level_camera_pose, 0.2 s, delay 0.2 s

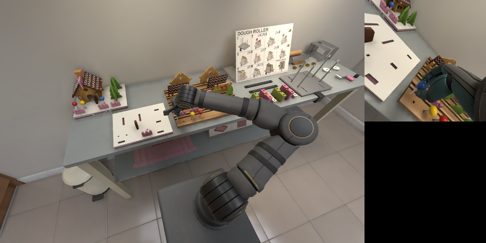R -25 514 456, 1 100 0, -30 1 95, 16, tips 13 26 104, 18 56 105, 4 52 105. Base. Head -18 52. Camera 1472, 0 79 62, 100 0 0
R494628364501600500470501595016t500500500i500500500m500500500 B500500500 E500500

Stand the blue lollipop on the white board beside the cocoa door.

R467627357500600500470500595001t501513495i499490497m500495498
